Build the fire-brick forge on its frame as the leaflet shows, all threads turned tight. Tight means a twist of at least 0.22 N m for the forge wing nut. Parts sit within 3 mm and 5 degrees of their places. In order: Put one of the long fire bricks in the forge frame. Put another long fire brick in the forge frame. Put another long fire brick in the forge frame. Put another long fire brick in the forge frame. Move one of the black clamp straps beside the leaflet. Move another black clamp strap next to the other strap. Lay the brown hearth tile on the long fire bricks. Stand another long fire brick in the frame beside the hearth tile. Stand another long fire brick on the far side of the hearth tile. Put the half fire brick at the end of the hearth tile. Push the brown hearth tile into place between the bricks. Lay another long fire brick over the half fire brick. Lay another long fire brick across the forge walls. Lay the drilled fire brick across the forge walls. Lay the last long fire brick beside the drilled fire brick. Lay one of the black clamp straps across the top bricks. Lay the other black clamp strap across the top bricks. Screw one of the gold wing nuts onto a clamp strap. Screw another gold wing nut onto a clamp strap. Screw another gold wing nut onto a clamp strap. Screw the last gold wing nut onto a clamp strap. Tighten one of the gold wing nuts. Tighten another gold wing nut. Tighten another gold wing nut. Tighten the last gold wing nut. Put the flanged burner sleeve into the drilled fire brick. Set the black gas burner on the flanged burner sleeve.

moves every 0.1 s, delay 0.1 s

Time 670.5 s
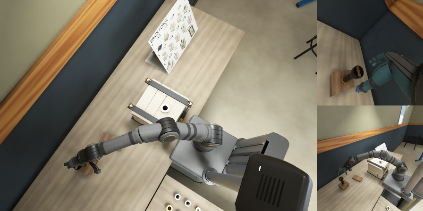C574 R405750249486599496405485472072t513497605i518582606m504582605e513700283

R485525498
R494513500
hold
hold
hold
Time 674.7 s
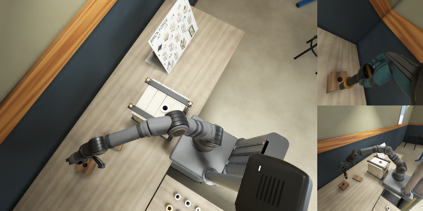C574 R416732255481598496406481471041t513512605i517565605m503565606e524687289

R559472536
R559473537499500500500
R559473538498499500500
R559475538
R558476538498498500500
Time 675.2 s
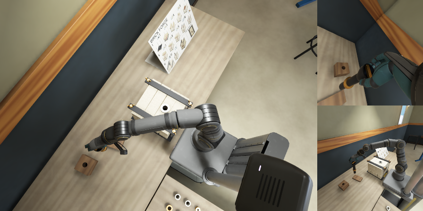C574 R437722268479598496406479473041t513512605i517565605m503565606e551673290

R557476538498497500500
R556475538497497501500
R557473538497497503500
R559474539497497503500
R560477539498498503500
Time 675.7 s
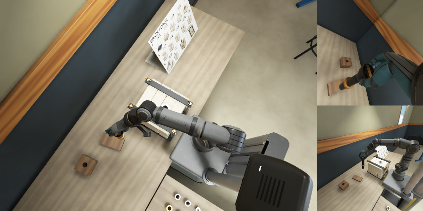C574 R462712284479598493407478472041t512512605i517565605m503565606e568672269

R560480540498499503500
R560484541498500503500e515508482
R560487542499500503500e511507485
R561490542499501503500e508506488
R561493542500502504500e506504491
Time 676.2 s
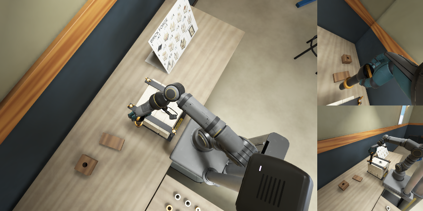C574 R486705299475596490408473472041t512512605i517565605m503565606e576675260

R562495542500502504500
R561498542500503505500
R560501541500504505500
R551509535500504504500
R537518526499504503500
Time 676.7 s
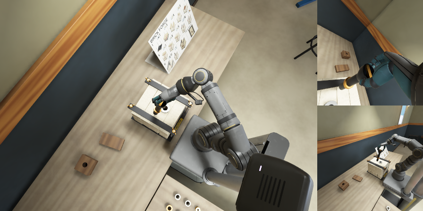C574 R510704315468594491409467475041t512512605i517565605m503565606e579676257

R522521516499503502500
R511515509
R504507504500501500500
hold
hold
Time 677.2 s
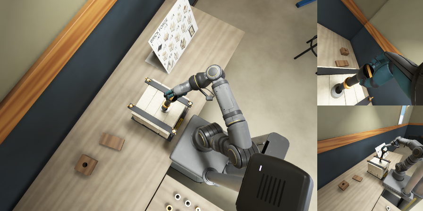C574 R520710321464593492409464479041t512512605i517565605m503565606e579676258

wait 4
R499500502
hold
Rt503531491
R499499501
hold
hold
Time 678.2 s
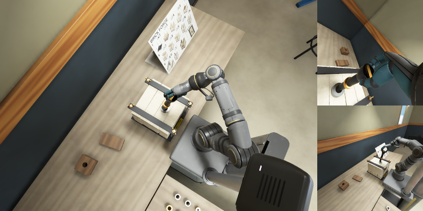C574 R520710321465593492409464479041t513512605i517565605m503565606e579676258

R499500501
R499502500500501498500
R499505500500501497500
R499506500500502497500
R499506500500501498500
R500504501
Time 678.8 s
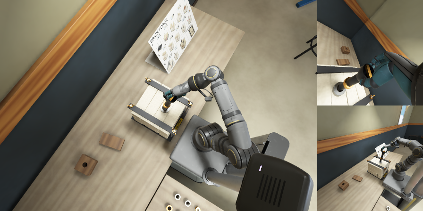C574 R520712321467594492408466481041t513512604i517565605m503565606e579676258

R502503501
R503503502
R503503502
R501503502500500499500
R498503501501500498500
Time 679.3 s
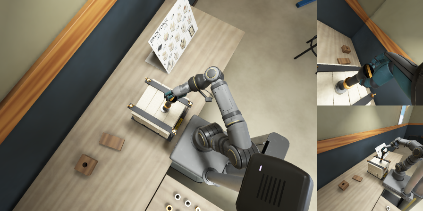C574 R521713321468594493408467481041t513512604i517565605m503565606e579676258

R495502500501500496500
R493502499501500495500
R494501499501500496500
R496501499501500497500
R498500500
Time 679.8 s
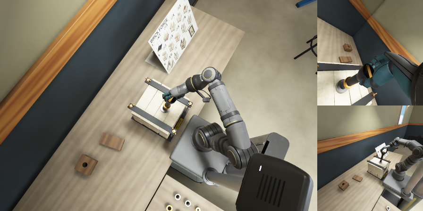C574 R519715321472596494406472480041t513512604i517565605m503565606e578676258

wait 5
R500500501
hold
hold
R494503500501500496500
R488505498501500492500e494499500
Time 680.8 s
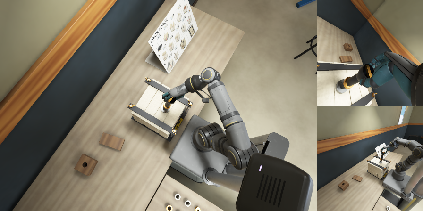C574 R519715321473596494406473480041t513512604i517565605m503565606e578676257

R484509497502500490500
R485513498502500490500
R488516499502500493500
R492517500501500495500
R496517500
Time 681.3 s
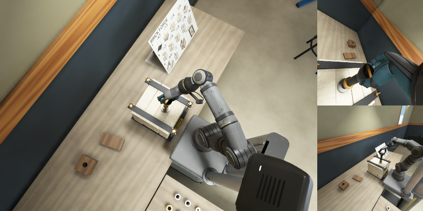C574 R515719320484599496403484480041t513512604i517565605m503565606e576675258

R498516501
R499512501
R500508501
hold
hold
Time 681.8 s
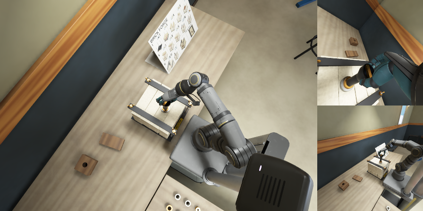C574 R514725320486599497403486480041t513512604i517565605m503565606e576675259

hold
R499501501t502524495i500486497m500491497
Rt501508499i500495499m500497499
Rt500499500i500501500m500501500
Rt500499500m500501500
Rt500499500i500502500m500502500
Rt500499500i500502500m500502500
Rt500495500i500506500m500505500
Rt500490499i500510500m500510500
Rt500487500i500514500m500514500
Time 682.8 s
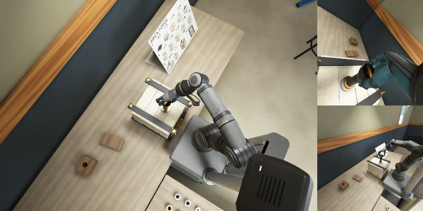C574 R514725320486599497403486480049t513508605i518569605m503569605e576675259

Ri500511500m500512500
hold
hold
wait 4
R500499501
R500495501
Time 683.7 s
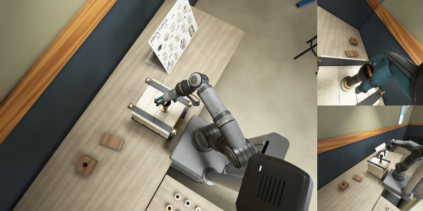C574 R514725320486599497403486480077t513495604i518584605m503584606e576675259

R500489501
R500476501
R501464503
R506453509500501500500
R514449517500503500500
